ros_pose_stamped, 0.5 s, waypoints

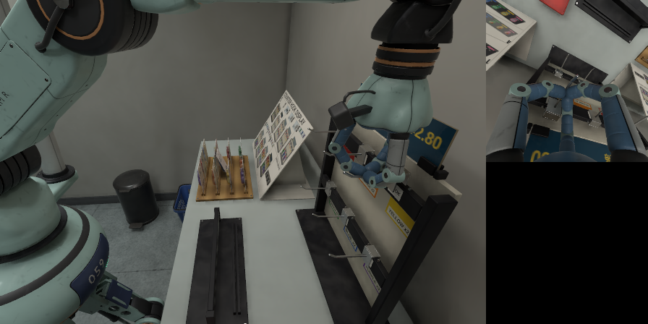R 615 -97 321, -2 1 -100, 5 100 1, 1, tips 0 -11 131, 6 3 132, -6 4 132. Base. Camera 420 -374 530, 4 85 -53, 100 -6 -2
pose: {position: {x: 0.6147, y: -0.0973, z: 0.3207}, orientation: {x: -0.026, y: -1.000, z: -0.004, w: 0.009}}
gripper: {position: 0.0006}
thumb: {thumb_x: 0.0000, thumb_y: -0.0109, thumb_z: 0.1314}
index: {index_x: 0.0061, index_y: 0.0033, index_z: 0.1320}
middle: {middle_x: -0.0059, middle_y: 0.0039, middle_z: 0.1316}
base: {forward: 0.0000, left: 0.0000, turn_left: 0.000}

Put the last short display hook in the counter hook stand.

pose: {position: {x: 0.6274, y: -0.0966, z: 0.3127}, orientation: {x: -0.031, y: -0.999, z: -0.009, w: 0.014}}
gripper: {position: 0.0000}
thumb: {thumb_x: 0.0000, thumb_y: -0.0077, thumb_z: 0.1298}
index: {index_x: 0.0027, index_y: 0.0013, index_z: 0.1295}
middle: {middle_x: -0.0028, middle_y: 0.0017, middle_z: 0.1292}
